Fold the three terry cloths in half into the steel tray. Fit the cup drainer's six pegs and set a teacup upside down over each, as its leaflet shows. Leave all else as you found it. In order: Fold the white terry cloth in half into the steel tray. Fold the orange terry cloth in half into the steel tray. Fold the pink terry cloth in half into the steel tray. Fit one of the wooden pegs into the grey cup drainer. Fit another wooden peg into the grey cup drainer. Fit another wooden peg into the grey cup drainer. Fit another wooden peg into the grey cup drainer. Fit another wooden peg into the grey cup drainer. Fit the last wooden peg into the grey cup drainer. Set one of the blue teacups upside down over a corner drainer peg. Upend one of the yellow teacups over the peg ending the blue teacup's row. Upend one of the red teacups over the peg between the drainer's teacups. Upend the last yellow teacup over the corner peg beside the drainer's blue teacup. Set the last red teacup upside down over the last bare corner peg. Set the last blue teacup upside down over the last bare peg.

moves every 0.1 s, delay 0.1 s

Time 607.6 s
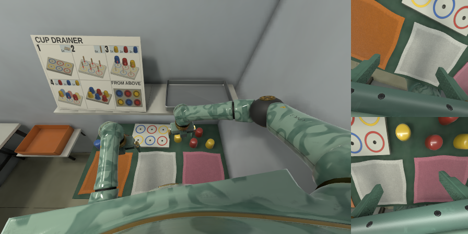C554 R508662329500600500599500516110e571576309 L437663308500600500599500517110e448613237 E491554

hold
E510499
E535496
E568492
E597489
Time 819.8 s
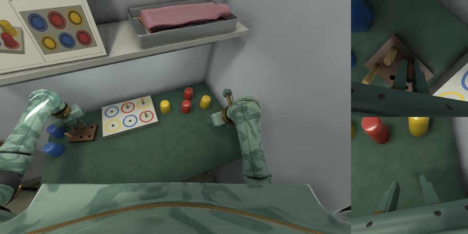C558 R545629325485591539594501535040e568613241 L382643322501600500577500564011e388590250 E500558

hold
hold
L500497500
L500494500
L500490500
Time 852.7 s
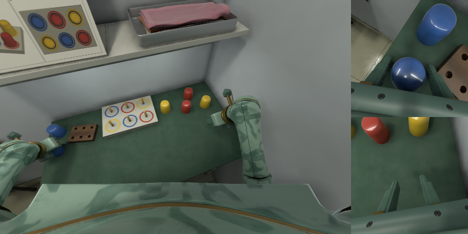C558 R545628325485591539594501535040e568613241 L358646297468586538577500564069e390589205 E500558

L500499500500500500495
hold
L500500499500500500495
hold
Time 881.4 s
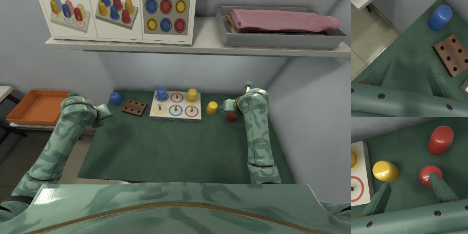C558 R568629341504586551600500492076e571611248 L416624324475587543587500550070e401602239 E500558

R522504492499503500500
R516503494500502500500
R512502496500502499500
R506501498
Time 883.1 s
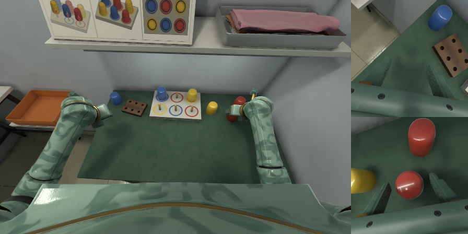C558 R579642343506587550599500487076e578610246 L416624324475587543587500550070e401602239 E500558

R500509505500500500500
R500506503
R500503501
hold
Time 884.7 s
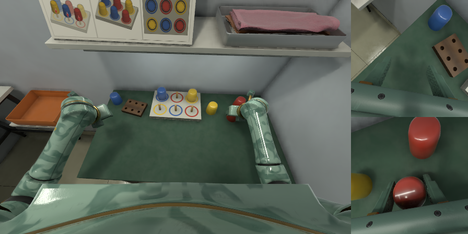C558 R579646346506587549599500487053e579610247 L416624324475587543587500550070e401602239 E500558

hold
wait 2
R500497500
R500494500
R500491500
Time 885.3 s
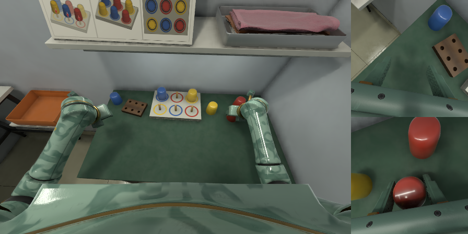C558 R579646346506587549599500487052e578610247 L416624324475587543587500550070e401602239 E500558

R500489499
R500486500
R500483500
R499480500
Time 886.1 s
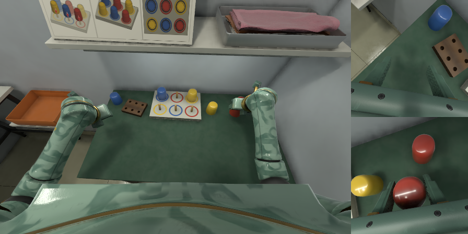C558 R578632346506587550599500487052e576610251 L416624324475587543587500550070e401602239 E500558

R480482502500498499500
R474487504500497500500
R470492504500496500500
R466497505500496500500e487499507
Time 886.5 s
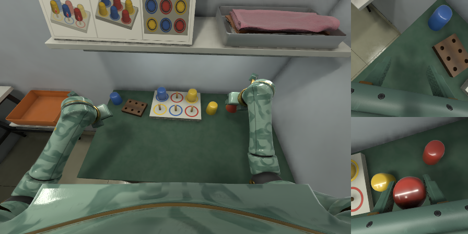C558 R570624347505587550600500491052e570609255 L416624324475587543587500550070e401602239 E500558

R464499505500496500500e487499506
R463499505500496500500e485499506
R463499505500496501500
R464499504500497500500
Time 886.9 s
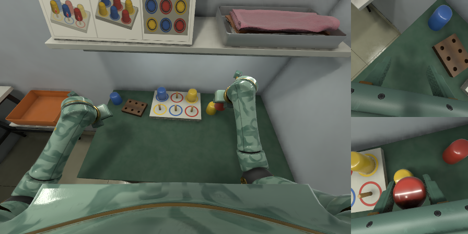C558 R554623349502587550600500496052e564609258 L416624324475587543587500550070e401602239 E500558

R463499504500497500500
R464499505500496500500
R464499505500496501500
R464499505501496501500
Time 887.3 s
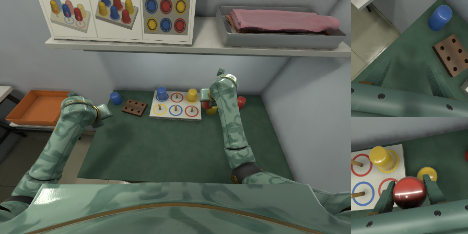C558 R538623352500587550600500502052e556607261 L416624324475587543587500550070e401602239 E500558

R463499504501496500500
R464499504500496500500e487494509
R464499505500496500500e487492511
R467499508500496500500e488491512
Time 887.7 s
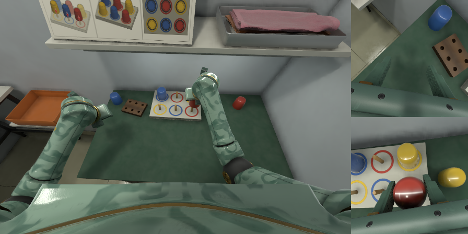C558 R522623354497586550600500507052e549605265 L416624324475587543587500550070e401602239 E500558

R470499512500497501500
R475500517500497501500
R479500521
R484499526500498500500
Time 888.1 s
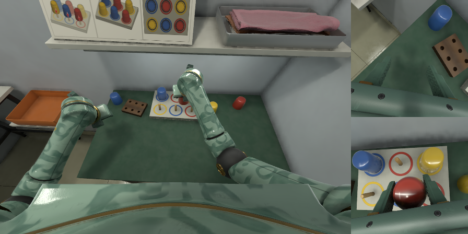C558 R509623359494587550599500512052e544600272 L416624324475587543587500550070e401602239 E500558

R487499530501498500500
R491500529501498501500
R494500525
R496499518500499501500
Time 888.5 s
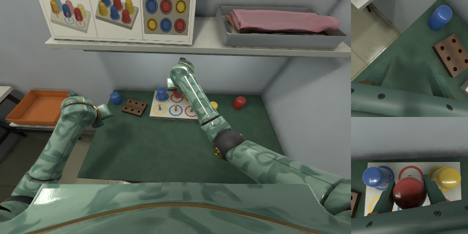C558 R502624371493587549599500515052e542592282 L416624324475587543587500550070e401602239 E500558

R497498512500499500500
R499498506
R500499502
hold
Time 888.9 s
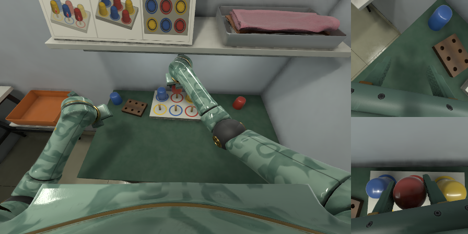C558 R501624377492587549599500516052e540586287 L416624324475587543587500550070e401602239 E500558

hold
hold
R501502499
R501504499
R500505499
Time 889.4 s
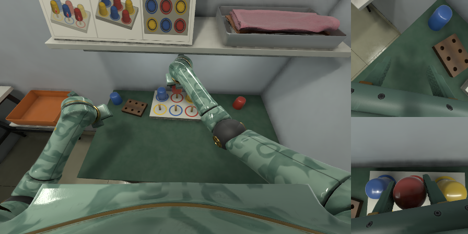C558 R501625377492587549599500516052e541586287 L416624324475587543587500550070e401602239 E500558

R500505499
R500505499
R501504499
R501504499
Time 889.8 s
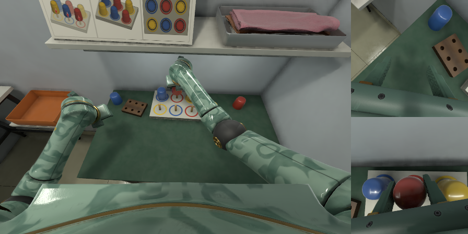C558 R501627377492587549599500516052e541587287 L416624324475587543587500550070e401602239 E500558

R500505499
R500505499
R500505499
R500505499
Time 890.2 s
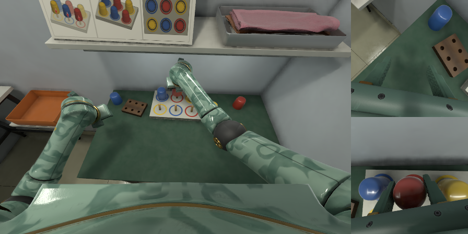C558 R501629377492587549599500516052e541587287 L416624324475587543587500550070e401602239 E500558

R500504500
R500504500
R501504500
R501505499
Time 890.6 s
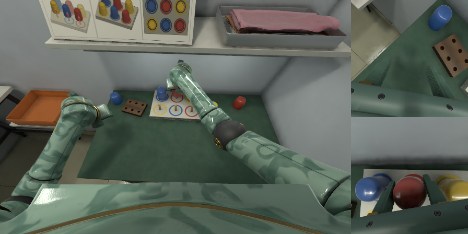C558 R501632377492587549599500516052e541587287 L416624324475587543587500550070e401602239 E500558

R500505499
R500505500
R500504500
R500504499
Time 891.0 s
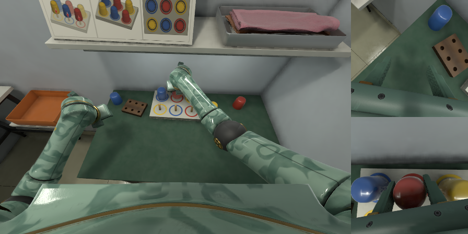C558 R501634377492587549599500516052e541587287 L416624324475587543587500550070e401602239 E500558

R500505499
R500505500
R500504500
R500504499
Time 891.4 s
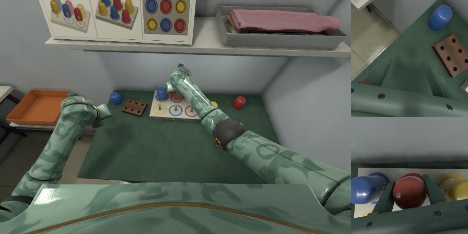C558 R501636377492587549599500516052e541587287 L416624324475587543587500550070e401602239 E500558

R501505499
hold
R500502500
hold
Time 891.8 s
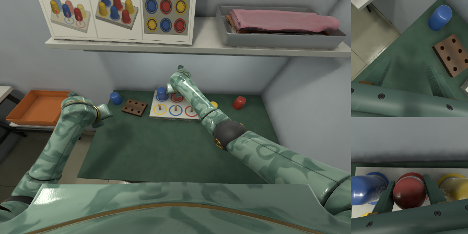C558 R501638377492587549599500516052e541587287 L416624324475587543587500550070e401602239 E500558

hold
R500500499
R500501499
R500501500
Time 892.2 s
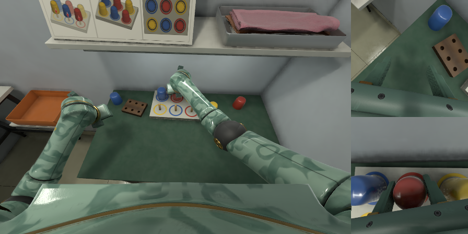C558 R501639377492587549599500516052e541587287 L416624324475587543587500550070e401602239 E500558

R500501500
hold
hold
R500501499
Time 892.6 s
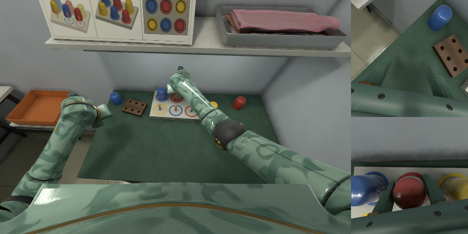C558 R501639377492587549599500516052e541587287 L416624324475587543587500550070e401602239 E500558

hold
R500499500
hold
hold
hold
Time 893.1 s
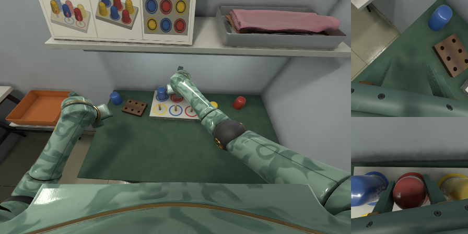C558 R501640377492587549599500516052e541587287 L416624324475587543587500550070e401602239 E500558

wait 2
R500499499500500500518
hold
R501500499
hold
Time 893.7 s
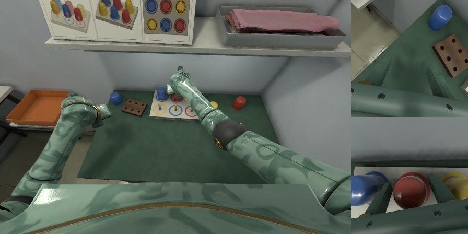C558 R501639377492587549599500516070e541587287 L416624324475587543587500550070e401602239 E500558

hold
hold
R500497499
R501494497
R501492495
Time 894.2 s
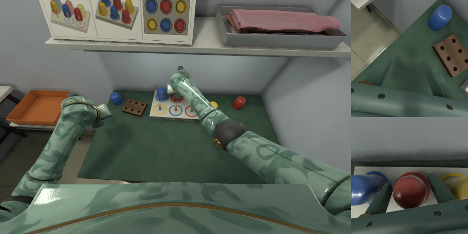C558 R501639376492587549599500516070e541587286 L416624324475587543587500550070e401602239 E500558

R501489493
R501486492
R502484491
R502483490
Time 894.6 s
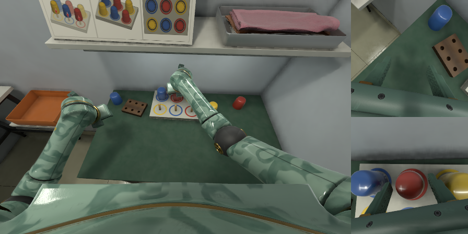C558 R502634373492587549599500516070e542590284 L416624324475587543587500550070e401602239 E500558

R502483489
R502483489
R504484489
R508488488
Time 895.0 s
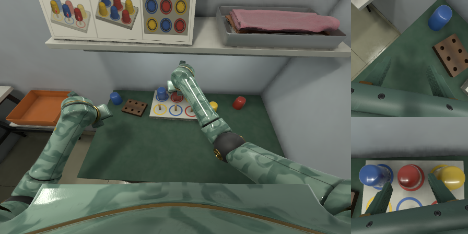C558 R503626369492586550599500516070e542594280 L416624324475587543587500550070e401602239 E500558

R512491488
R518494487500502500500
R522496485500503500503
R525499484
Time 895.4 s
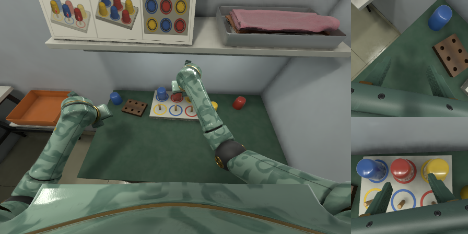C558 R509623363492586550599500514070e543598275 L416624324476587543587500550070e401602239 E500558

R527502484500502499500
R529503485500503499500e516512484
R530504485500503500500
R531505487500502500500
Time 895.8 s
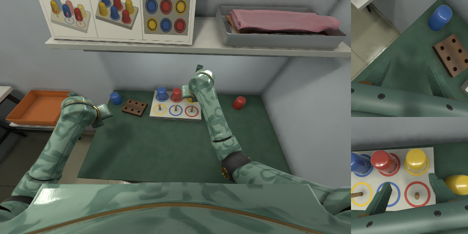C558 R521623356495586550599500511073e548604268 L416624324476587543587499550070e401602239 E500558

R531506489500502500500
R531507490500502500500
R531508491500502499500
R531509492500502499500
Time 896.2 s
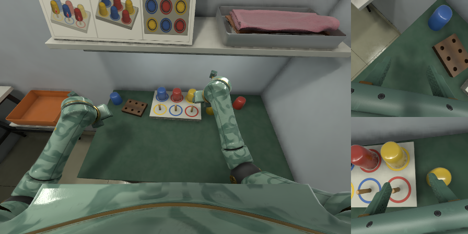C558 R535626352496586551600500508073e556608261 L416624324476587543587500550070e401602239 E500558

R531509493499502500503
R527508494
R522506495500501500500
R516504496
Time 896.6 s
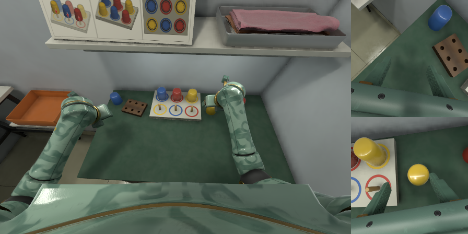C558 R547630349497586550600500506076e563610256 L416624324475587543587500550070e401602239 E500558

R512503498500501500500
hold
R502500499
hold
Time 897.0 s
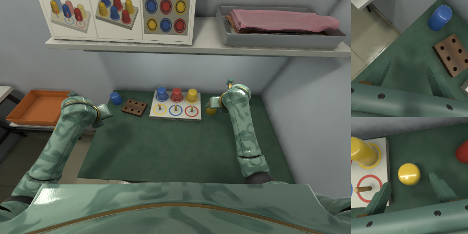C558 R551631348497586550600500505076e566610254 L416624324475587543587500550070e401602239 E500558

hold
R500503502
R500507504
R499511507
R499513508500501500500
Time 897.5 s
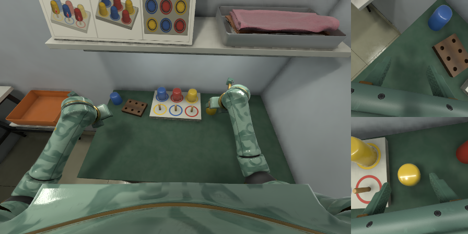C558 R551633349498586550600500505076e567610255 L416624324475587543587500550070e401602239 E500558

R499514509
R499514508
R500513507
R500512507
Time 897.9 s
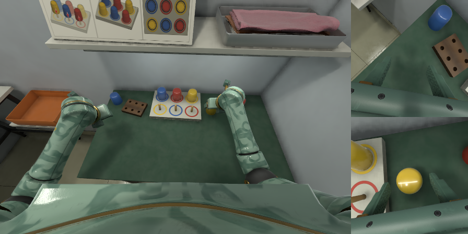C558 R551639353498587550600500504076e567609257 L416624324475587543587500550070e401602239 E500558

R500512507
R500511507
R500509505
R500506503
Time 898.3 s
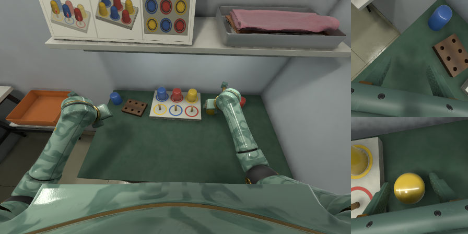C558 R551644356498587550600500504076e568608259 L416624324475587543587500550070e401602239 E500558

R500503502
Re504499501
hold
hold
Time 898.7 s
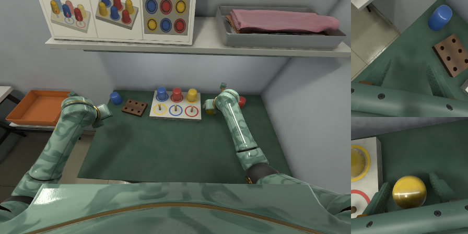C558 R551646357498587550600500504076e569608260 L416624324475587543587500550070e401602239 E500558

R500499499500500500495
hold
R500500500500500500495
R500500500
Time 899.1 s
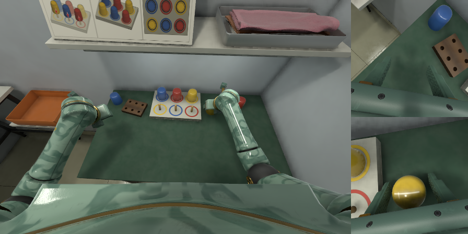C558 R551646357498586550600500504071e569608260 L416624324475587543587500550070e401602239 E500558

R500500500500500500495
hold
R500499500500500500495
hold
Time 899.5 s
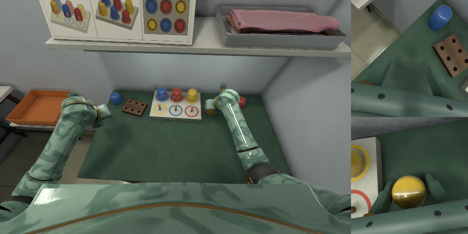C558 R551646357498587550600500504061e569608260 L416624324475587543587500550070e401602239 E500558

R500499499500500500495
hold
R500500500500500500495
R500500500
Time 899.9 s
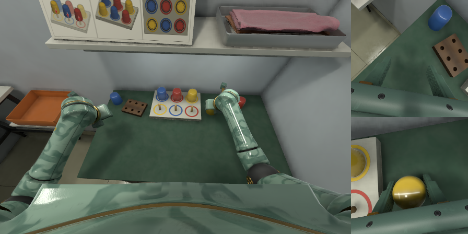C558 R551646357498587550600500504053e569608260 L416624324475587543587500550070e401602239 E500558

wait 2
R500497500
R500495500
R500491500
R500489500
